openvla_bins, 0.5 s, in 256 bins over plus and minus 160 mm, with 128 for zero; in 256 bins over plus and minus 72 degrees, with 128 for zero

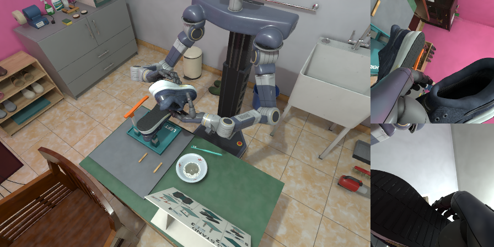R -63 -152 908, 46 81 -36, 67 -59 -46, 86, tips 16 -3 124, 20 100 126, 4 96 126, -13 96 122, -27 93 108. L -31 -96 906, -56 -83 -5, 74 -47 -49, 96, tips 15 12 123, 21 -102 125, 4 -105 125, -13 -106 122, -27 -99 105. Base. Camera 1039, -5 -60 -80

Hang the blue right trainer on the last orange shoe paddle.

113 97 166 147 124 146 190 127 128 128 128 128 128 128 128 128 128 128 128 128 128 128 156 170 130 128 128 128 255 128 127 128 128 128 128 128 128 128 128 128 128 128 128 128 128 128 128
